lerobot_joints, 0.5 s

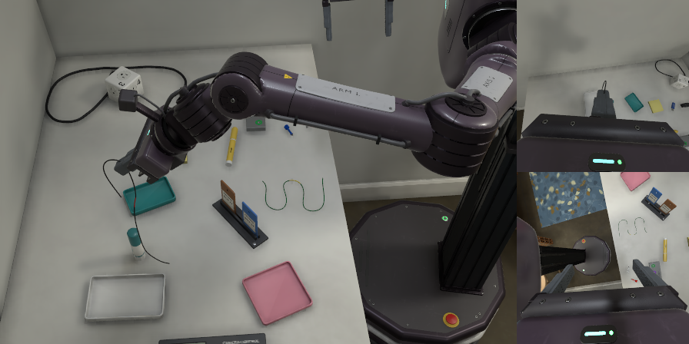R joints 169 9 -145 128 10 44 -54, 312 19 360, -15 32 -94, 99 9 -13, 110. L joints 130 64 -125 76 -51 8 -76, 677 471 402, 70 -3 -71, -4 -100 1, 0. Torso joints 785. Base. Camera 365 1060 1156, 10 -62 -78, -99 -14 -1
{"right_j1.pos": 168.8, "right_j2.pos": 8.5, "right_j3.pos": -145.0, "right_j4.pos": 128.2, "right_j5.pos": 9.9, "right_j6.pos": 43.8, "right_j7.pos": -53.7, "right_grip.pos": 100, "left_j1.pos": 129.8, "left_j2.pos": 63.9, "left_j3.pos": -124.6, "left_j4.pos": 76.2, "left_j5.pos": -51.0, "left_j6.pos": 8.3, "left_j7.pos": -76.2, "left_grip.pos": 0, "t1.pos": 785.0, "forward.pos": 0.0, "left.pos": 0.0, "turn_left.pos": 0.0}

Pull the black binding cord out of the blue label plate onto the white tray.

{"right_j1.pos": 168.9, "right_j2.pos": 8.6, "right_j3.pos": -145.0, "right_j4.pos": 128.3, "right_j5.pos": 9.9, "right_j6.pos": 43.8, "right_j7.pos": -53.7, "right_grip.pos": 100, "left_j1.pos": 117.0, "left_j2.pos": 59.3, "left_j3.pos": -121.8, "left_j4.pos": 61.0, "left_j5.pos": -41.6, "left_j6.pos": 16.7, "left_j7.pos": -84.2, "left_grip.pos": 0, "t1.pos": 784.9, "forward.pos": -0.1, "left.pos": -0.1, "turn_left.pos": 0.0}
